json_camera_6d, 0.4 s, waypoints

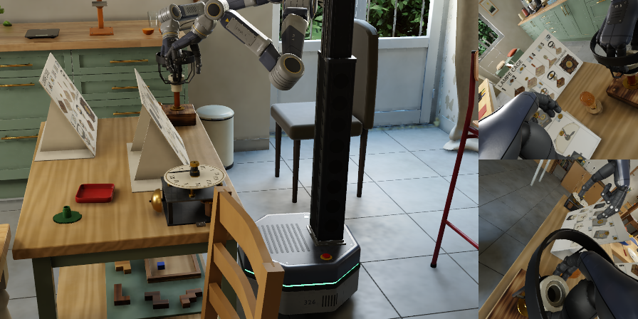R -234 -312 2430, -1 93 38, 14 37 -92, 53, tips 14 10 124, 24 78 125, 6 78 125, -10 43 56, -22 42 50. L -181 -303 2181, -1 93 37, 98 9 -20, 74, tips 15 -2 125, 24 -91 126, 6 -91 126, -10 -40 66, -21 -39 59. Base. Camera 1576, 1 -93 -36
{"right": {"position": [-0.234, -0.312, 2.430], "rotation": [0.990, -0.046, 0.133, 0.140, 0.374, -0.917], "gripper": 0.053, "thumb": [0.014, 0.010, 0.124], "index": [0.024, 0.078, 0.125], "middle": [0.006, 0.078, 0.125], "ring": [-0.010, 0.043, 0.056], "little": [-0.022, 0.042, 0.050]}, "left": {"position": [-0.181, -0.303, 2.181], "rotation": [0.221, -0.354, 0.909, 0.975, 0.091, -0.202], "gripper": 0.074, "thumb": [0.015, -0.002, 0.125], "index": [0.024, -0.091, 0.126], "middle": [0.006, -0.091, 0.126], "ring": [-0.010, -0.040, 0.066], "little": [-0.021, -0.039, 0.059]}, "base": [0.000, 0.000, 0.000]}

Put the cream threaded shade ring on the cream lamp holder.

{"right": {"position": [-0.234, -0.308, 2.433], "rotation": [0.868, 0.185, -0.461, -0.496, 0.318, -0.808], "gripper": 0.038, "thumb": [0.017, 0.029, 0.122], "index": [0.023, 0.068, 0.123], "middle": [0.006, 0.069, 0.123], "ring": [-0.011, 0.043, 0.056], "little": [-0.021, 0.041, 0.051]}, "left": {"position": [-0.182, -0.302, 2.181], "rotation": [0.221, -0.354, 0.909, 0.975, 0.090, -0.202], "gripper": 0.074, "thumb": [0.015, -0.002, 0.125], "index": [0.024, -0.091, 0.126], "middle": [0.006, -0.091, 0.126], "ring": [-0.010, -0.040, 0.067], "little": [-0.021, -0.039, 0.060]}, "base": [0.000, 0.000, 0.000]}
